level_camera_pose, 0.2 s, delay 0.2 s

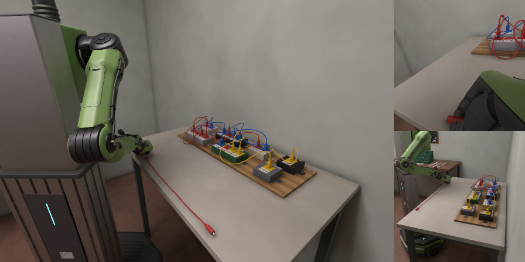R -313 444 869, -50 74 45, 66 -1 75, 1, tips 16 35 124, 16 58 127, 6 44 64, -10 38 59. Base. Camera 1258, -1 36 93, 100 2 0
R422611467450574545566499575001t500500500i500500500m500500500r500500500 B500500500

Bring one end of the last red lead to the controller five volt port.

R423604467450573547561490579000t501517493i502488496
